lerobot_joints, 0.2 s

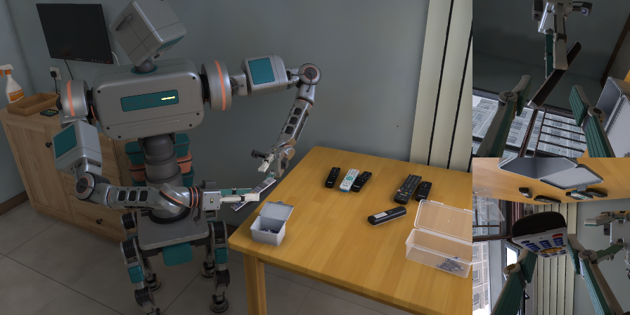R joints 62 -3 -56 64 -91 60 -93, 577 258 173, -12 96 -24, -96 -17 -22, 44. L joints 7 92 -53 128 60 57 58, 483 331 169, 82 -56 10, 8 -5 -99, 56. Torso joints 224. Camera 1722 -11 923, -87 18 -46, 24 97 -8
{"right_j1.pos": 62.5, "right_j2.pos": -3.2, "right_j3.pos": -56.0, "right_j4.pos": 64.1, "right_j5.pos": -91.4, "right_j6.pos": 60.3, "right_j7.pos": -92.8, "right_grip.pos": 31, "left_j1.pos": 7.3, "left_j2.pos": 91.8, "left_j3.pos": -52.7, "left_j4.pos": 128.1, "left_j5.pos": 60.3, "left_j6.pos": 56.5, "left_j7.pos": 57.5, "left_grip.pos": 39, "t1.pos": 224.0}

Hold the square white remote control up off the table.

{"right_j1.pos": 56.3, "right_j2.pos": -2.1, "right_j3.pos": -52.1, "right_j4.pos": 66.6, "right_j5.pos": -88.3, "right_j6.pos": 59.6, "right_j7.pos": -69.9, "right_grip.pos": 24, "left_j1.pos": 9.5, "left_j2.pos": 94.8, "left_j3.pos": -48.1, "left_j4.pos": 123.2, "left_j5.pos": 43.8, "left_j6.pos": 49.2, "left_j7.pos": 69.7, "left_grip.pos": 39, "t1.pos": 224.1}
